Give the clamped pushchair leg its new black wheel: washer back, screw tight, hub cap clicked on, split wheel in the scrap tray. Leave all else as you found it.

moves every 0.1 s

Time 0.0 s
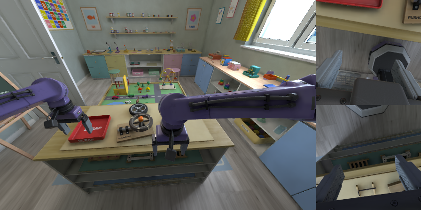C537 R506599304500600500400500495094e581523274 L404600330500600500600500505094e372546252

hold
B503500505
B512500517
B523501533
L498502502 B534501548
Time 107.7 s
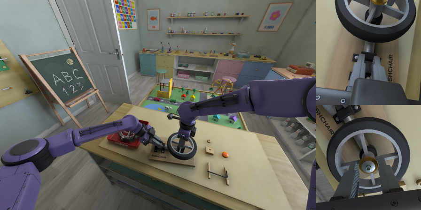C537 R528625332500600500544500590036e559518274 L501636336572569488484500401015e396583293

R500487501500496500500
R506479501500494500500
R516474500499494500500
R532480499499494500500
R548493497499494500500
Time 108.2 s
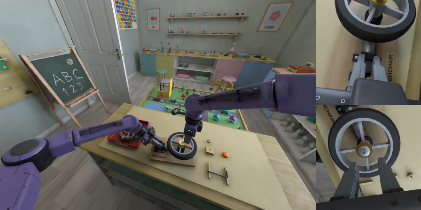C537 R535616331500600500537500593036e564515269 L501636336572568488484500401015e396583293

R559506496500494500516e538502489
R563515496500494500500e540506491
R564520496500493499500e539509493
R564522496499493499500e536511494
R563522496499493499500e535512494
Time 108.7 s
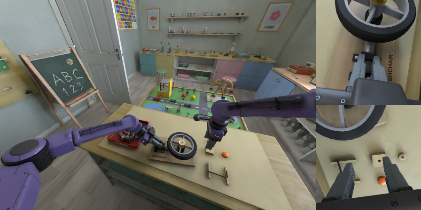C537 R563622329500600500527500596052e581517264 L501636336572569488484500401015e396583293

R563522496500494499500e534514493
R562524496500494499500e533515494
R560527496500494499500e532517496
R550528497500494499500
R535527499500494500500
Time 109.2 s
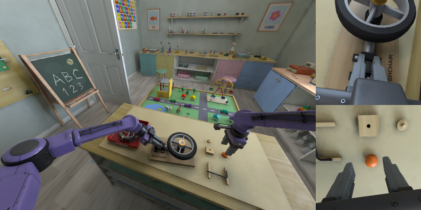C537 R588633326500600500518500598052e596525262 L500636336572569488484500401015e396583293

R519521500500495499500
R508513501
hold
hold
hold
R501508502500500500492
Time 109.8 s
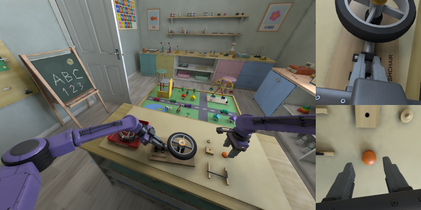C537 R591637326500600500514500599052e599527264 L501636336572569488484500401015e396583293

R501517503
R501525503e504512514
R500528502
R500525501
R500519501
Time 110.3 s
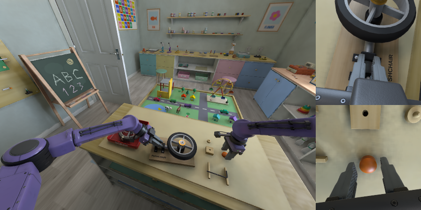C537 R592647327500600500514500599044e600532269 L501636336572569488484500401015e396583293

R500511501
hold
R500502501
hold
R500502501500500500460
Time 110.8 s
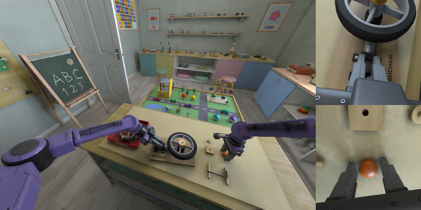C537 R592649327500600500514500599039e600533271 L501636336572569489484500401015e396583293

R500502501500500500460
R500502502500500500470
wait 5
R501493501
R500481502
R495463502e497485479
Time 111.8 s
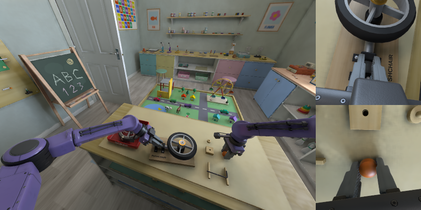C537 R592647327500600501514499599030e599531269 L501636336572569488484500401015e396583293

R487450502e494480475
R473448503e486478479
R459454504e479478488
R446465505e473481497
R439472506e471485504
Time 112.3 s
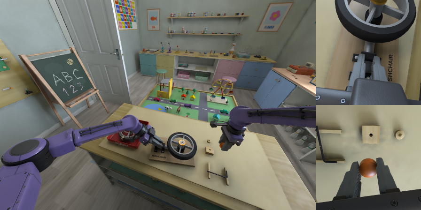C537 R579626328501600501514499599030e593522261 L501636336572569488484500401015e396583293

R436479507e469487508
R434483506e467489511
R433485507e466491512
R433486507e465493512
R434486507e465495512
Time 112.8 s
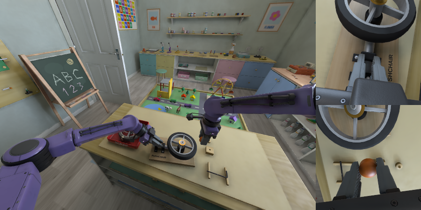C537 R550617330501600500514499599030e577517266 L501636336572569489484500401015e396583293

R437487506e466497511
R448489505e472499509
R461493505
R478497504
hold
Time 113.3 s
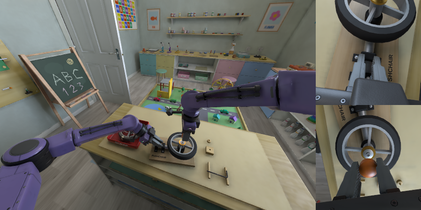C537 R529612332501600500514500599030e566515269 L501636336572569488484500401015e396583293

hold
hold
R501508502
R501516502
R501523502
